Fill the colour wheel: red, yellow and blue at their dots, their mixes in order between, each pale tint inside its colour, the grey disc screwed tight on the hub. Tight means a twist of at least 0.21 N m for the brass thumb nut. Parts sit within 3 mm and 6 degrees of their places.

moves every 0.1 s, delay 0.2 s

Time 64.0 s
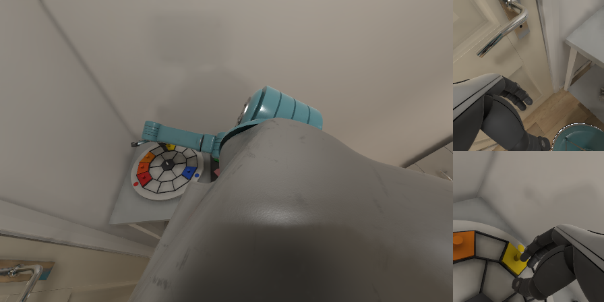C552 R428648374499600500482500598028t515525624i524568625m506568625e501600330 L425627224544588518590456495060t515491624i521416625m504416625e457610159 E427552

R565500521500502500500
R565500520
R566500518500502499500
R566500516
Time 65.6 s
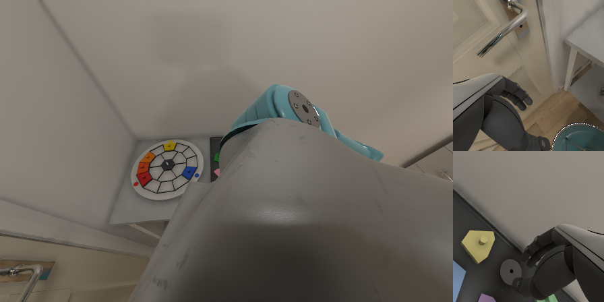C552 R541647386500600500491500600028t515525624i523568625m506568625e578580303 L425627224544588518590456495060t515491624i521416625m504416625e457610159 E427552

R566501485500501500500e511484477
R567500486500502499500e507489482
R564502488e500500486
R558506489e496507493
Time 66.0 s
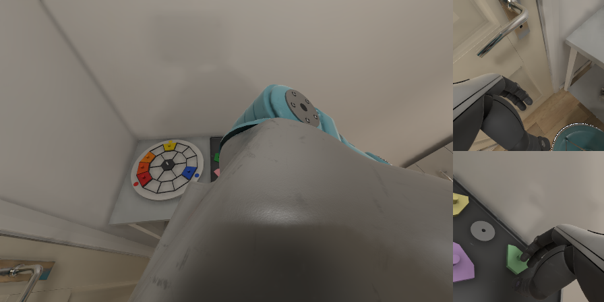C552 R569647380500600500493500600028t515525624i523568625m506568625e581578289 L425627224544588518590456495060t515491624i521416625m504416625e457610159 E427552

R544514493500500500500e495508501
R527521496
R512517499
R504507500
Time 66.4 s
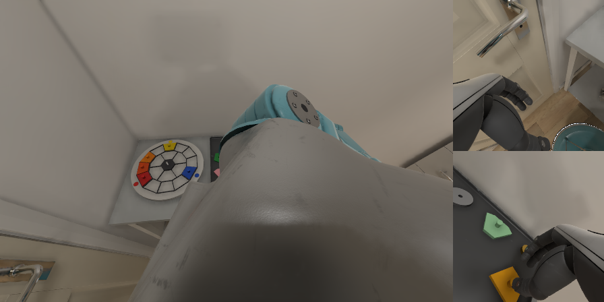C552 R591651376499600500494500600028t515525624i523568625m506568625e580579286 L425627224544588518590456495060t515491624i521416625m504416625e457610159 E427552

hold
hold
R500510500
R500519500t500502500i500498500m500497500
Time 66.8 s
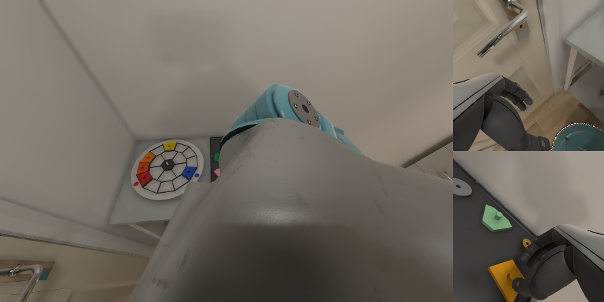C552 R593654376500600500494500600028t515525624i523568625m506568625e579581287 L425627224544588518590456495060t515491624i521416625m504416625e457610159 E427552

R499520500t500504500i500495500m500495500
R499516500m500495500
R500509500t500504500i500495500m500495500
R500503500t500503500i500495500m500495500
